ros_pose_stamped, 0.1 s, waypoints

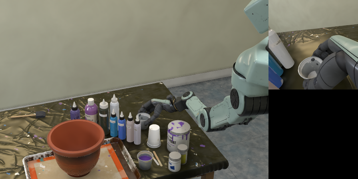R 653 -444 52, 51 57 -64, 75 -67 -1, 56, tips 19 18 148, 27 94 150, 5 93 150, -16 87 145. Camera -94 1270 1344, 36 -78 -51, -91 -42 0
pose: {position: {x: 0.6535, y: -0.4439, z: 0.0525}, orientation: {x: -0.827, y: -0.369, z: -0.385, w: 0.175}}
gripper: {position: 0.0560}
thumb: {thumb_x: 0.0194, thumb_y: 0.0184, thumb_z: 0.1484}
index: {index_x: 0.0273, index_y: 0.0940, index_z: 0.1497}
middle: {middle_x: 0.0051, middle_y: 0.0932, middle_z: 0.1496}
ring: {ring_x: -0.0160, ring_y: 0.0870, ring_z: 0.1454}

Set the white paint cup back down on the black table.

pose: {position: {x: 0.6537, y: -0.4441, z: 0.0504}, orientation: {x: -0.827, y: -0.371, z: -0.385, w: 0.174}}
gripper: {position: 0.0420}
thumb: {thumb_x: 0.0198, thumb_y: 0.0319, thumb_z: 0.1466}
index: {index_x: 0.0272, index_y: 0.0865, index_z: 0.1488}
middle: {middle_x: 0.0052, middle_y: 0.0881, middle_z: 0.1486}
ring: {ring_x: -0.0161, ring_y: 0.0883, ring_z: 0.1455}
